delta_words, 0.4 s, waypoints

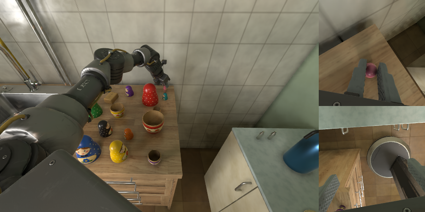R 363 261 55, 0 100 0, 14 0 -99, 110. L 40 509 751, 36 87 35, 70 0 -72, 18. Base. Head 31 43. Camera 562, 0 68 73, 100 0 0

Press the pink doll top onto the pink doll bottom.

R right 0 L left 28 up 44 away 1 ccw 4 close 18
